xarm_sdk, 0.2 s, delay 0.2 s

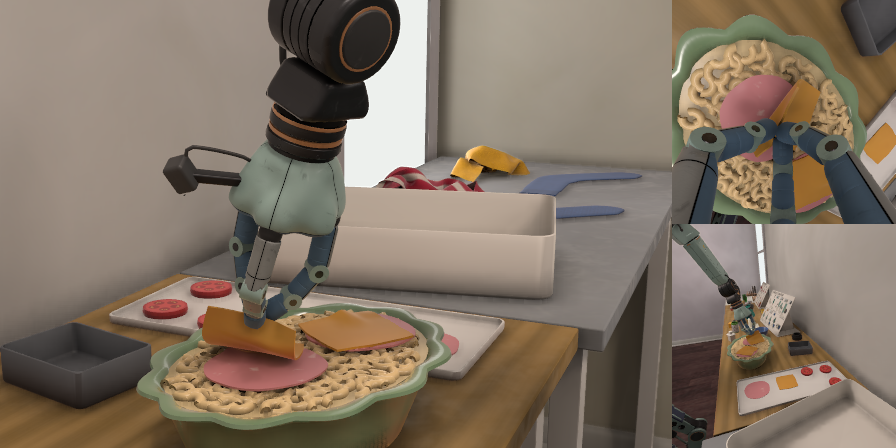R 453 169 139, 32 -11 -94, 20 -96 18, 1, tips 0 -16 146, 3 -1 147, -7 2 146. Base. Camera 67 826 385, 42 -88 -23, -90 -43 0
arm.set_servo_cartesian([453.4, 169.3, 139.3, 169.2, -16.9, 15.1])
arm.set_gripper_position(9)
arm.move_thumb(0.0, -15.5, 145.7)
arm.move_index(3.4, -1.2, 146.6)
arm.move_middle(-6.5, 2.5, 146.2)
base.move(0.0, 0.0, 0.0)

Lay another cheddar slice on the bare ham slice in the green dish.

arm.set_servo_cartesian([451.7, 183.1, 123.9, 169.3, -17.0, 15.1])
arm.set_gripper_position(21)
arm.move_thumb(0.0, -6.7, 140.9)
arm.move_index(-11.8, -7.4, 136.4)
arm.move_middle(7.7, -4.5, 137.0)
